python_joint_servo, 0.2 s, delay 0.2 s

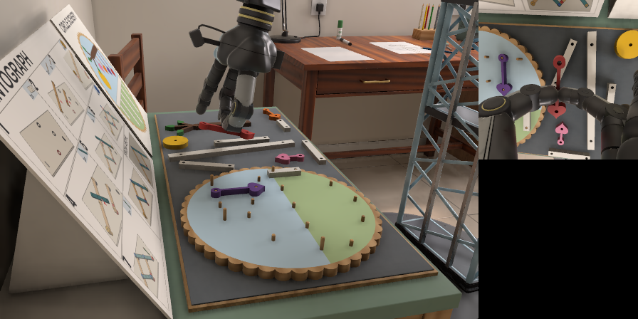R joints -64 95 -57 108 -56 -55 -145, 669 166 850, 26 6 -96, -7 -99 -8, 0, tips 0 -12 158, 30 112 167, 0 9 160, -30 109 168. Torso joints 775. Camera 882 869 1123, -29 -86 -42, -95 31 2
arm.servo_j([-1.114, 1.653, -0.998, 1.893, -0.983, -0.956, -2.525])
arm.gripper.move(0.000)
arm.move_thumb(0.000, -0.012, 0.158)
arm.move_index(0.030, 0.112, 0.167)
arm.move_middle(0.000, 0.009, 0.160)
arm.move_ring(-0.030, 0.109, 0.168)
torso.move(0.775)

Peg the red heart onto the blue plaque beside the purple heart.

arm.servo_j([-1.100, 1.650, -1.013, 1.617, -1.471, -0.977, -2.043])
arm.move_thumb(0.000, -0.009, 0.156)
arm.move_index(0.030, 0.112, 0.168)
arm.move_middle(0.000, 0.005, 0.158)
arm.move_ring(-0.030, 0.110, 0.168)
